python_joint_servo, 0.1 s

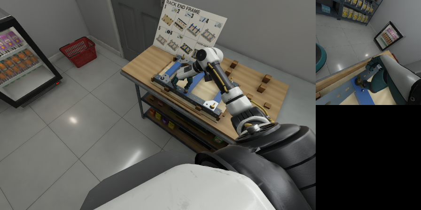R joints 14 40 91 71 -84 -56, 452 -369 101, 0 0 -100, 52 85 0, 37, tips 13 25 124, 24 76 125, 6 76 125, -10 40 66, -21 39 59. Torso joints 440. Base. Head -26 57. Camera 55 -35 709, 48 -23 -84, -44 -90 0
arm.servo_j([0.246, 0.698, 1.585, 1.239, -1.460, -0.970])
arm.gripper.move(0.037)
arm.move_thumb(0.013, 0.025, 0.124)
arm.move_index(0.024, 0.076, 0.125)
arm.move_middle(0.006, 0.076, 0.125)
arm.move_ring(-0.010, 0.040, 0.066)
arm.move_little(-0.021, 0.039, 0.059)
torso.move(0.440)
base.move(0.000, 0.000, 0.000)
head.move(-0.451, 1.001)

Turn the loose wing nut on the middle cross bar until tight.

arm.servo_j([0.239, 0.709, 1.583, 1.248, -1.454, -0.973])
arm.gripper.move(0.046)
arm.move_thumb(0.012, 0.015, 0.125)
arm.move_little(-0.022, 0.039, 0.059)
